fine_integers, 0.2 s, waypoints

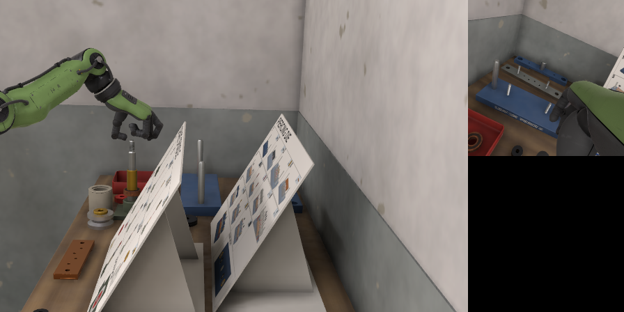R 534 -337 162, 18 14 -97, 62 -78 0, 29, tips 16 17 107, 16 77 108, 6 44 74, -10 40 66. Base. Camera -557 -1371 518, 80 55 -25, 57 -82 3
53366,-33710,16233,-28834,-10046,-3264,2854,1566,1666,10675,1611,7683,10771,633,4357,7436,-1030,3994,6562,0,0,0

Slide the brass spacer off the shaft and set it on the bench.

51113,-35361,18134,-29433,-7877,-4033,2842,1540,1679,10668,1591,7652,10772,634,4358,7446,-996,3995,6509,-13,0,-3
